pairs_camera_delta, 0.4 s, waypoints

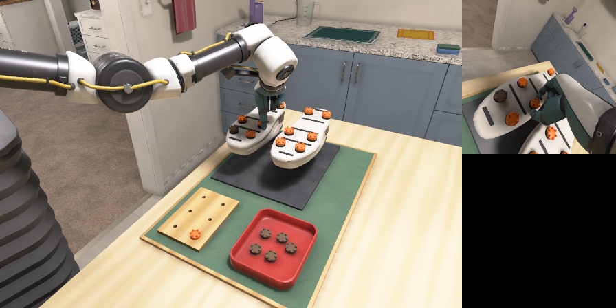R 85 -91 894, 4 83 56, 0 -56 83, 17, tips 14 24 125, 15 69 126, 6 43 72, -10 40 65, -22 40 59. Base. Camera 1445, -4 -83 -56

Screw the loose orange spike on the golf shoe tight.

position x=-1 y=-1 z=+0 rotation rx=-0.2 ry=-0.2 rz=-0.2 grip=-9 thumb thumb_x=+1 thumb_y=+7 thumb_z=+0 index index_x=+0 index_y=-7 index_z=+0 middle middle_x=+0 middle_y=+0 middle_z=+1 ring ring_x=+0 ring_y=+0 ring_z=+1 little little_x=+0 little_y=+0 little_z=+0 | base forward=+0 left=+0 turn_left=+0.0
